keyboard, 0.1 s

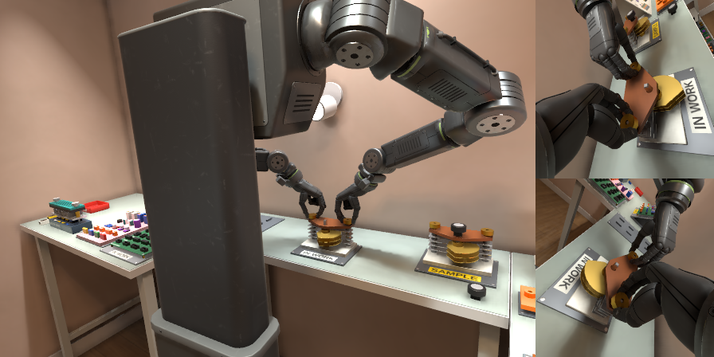R 210 328 900, 1 100 -1, -72 1 70, 17, tips 11 24 104, 19 54 105, 5 53 105, -8 34 53, -17 33 48. L 117 328 969, 1 100 1, -100 1 7, 16, tips 13 -24 104, 20 -53 105, 4 -52 104, -8 -34 52, -17 -33 47. Base. Camera 425, -2 20 98, 100 8 0

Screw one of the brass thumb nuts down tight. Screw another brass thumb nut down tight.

R> s1 e6 x15 thumb 0 1 -1 index 0 -1 0 middle 0 -1 0 little -1 0 -1 L> e6 x15 little -1 0 -1
